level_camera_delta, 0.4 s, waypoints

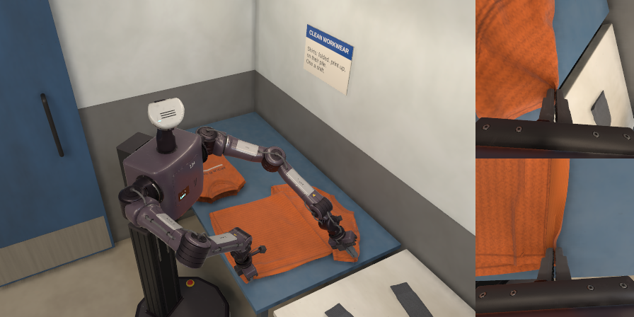R 32 1421 1111, 18 98 10, 48 0 -88, 3. L 490 1403 1222, 60 79 -15, 72 -61 -33, 2. Base. Camera 2237, -1 58 81, 100 1 0

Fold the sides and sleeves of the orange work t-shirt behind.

R499502500500500500503 L519505498487491496498 B500500499
